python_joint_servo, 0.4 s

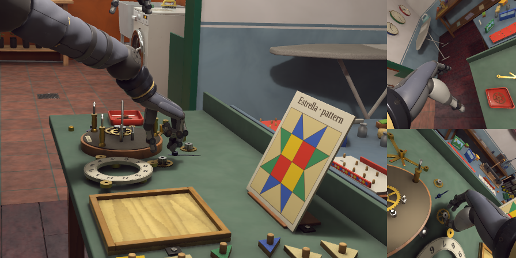R joints 51 84 -77 105 50 -38 49, 488 -457 844, 0 0 -100, 99 -12 0, 28, tips 15 26 125, 24 69 126, 6 68 125, -10 40 66, -21 39 59. L joints 84 6 -61 78 43 -98 57, 630 -25 1109, 0 0 -100, -100 0 0, 96, tips 15 12 123, 21 -106 124, 4 -106 125, -13 -107 122, -28 -104 102. Torso joints 695. Base. Camera -137 -1465 1230, 55 79 -28, 83 -56 5
right.servo_j([0.897, 1.467, -1.340, 1.835, 0.871, -0.655, 0.847])
right.gripper.move(0.028)
right.move_thumb(0.015, 0.026, 0.125)
right.move_index(0.024, 0.069, 0.126)
right.move_middle(0.006, 0.068, 0.125)
right.move_ring(-0.010, 0.040, 0.066)
right.move_little(-0.021, 0.039, 0.059)
left.servo_j([1.470, 0.101, -1.064, 1.353, 0.751, -1.715, 0.991])
left.gripper.move(0.096)
left.move_thumb(0.015, 0.012, 0.123)
left.move_index(0.021, -0.106, 0.124)
left.move_middle(0.004, -0.106, 0.125)
left.move_ring(-0.013, -0.107, 0.122)
left.move_little(-0.028, -0.104, 0.102)
torso.move(0.695)
base.move(0.000, 0.000, 0.000)

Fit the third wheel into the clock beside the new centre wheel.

right.servo_j([0.891, 1.463, -1.343, 1.831, 0.858, -0.648, 0.856])
